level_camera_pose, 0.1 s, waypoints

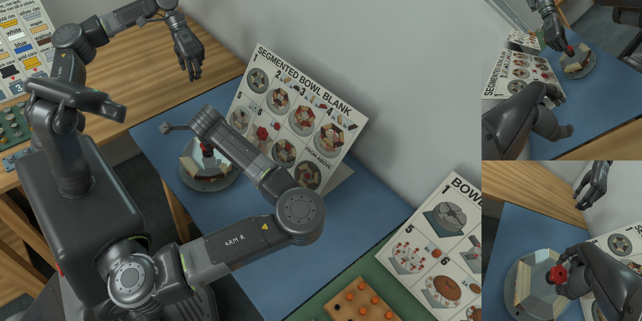R -104 811 688, 0 100 0, -7 0 100, 20, tips 5 22 124, 24 70 125, 7 44 69, -10 41 63, -21 40 56. L -175 767 959, -1 100 1, -59 -1 81, 48, tips 15 -15 125, 23 -78 126, 6 -79 126, -10 -40 66, -21 -39 60. Base. Camera 931, -1 79 61, 100 1 0
R474703422500600500493500600020t500500500i500500500m500500500r500500500l500500500 L456692490499600501441499581048t500500500i500500500m500500500r500500500l500500500 B500500500

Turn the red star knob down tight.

R474703422500600500492500600007t513511497i492491498 Ll500500499
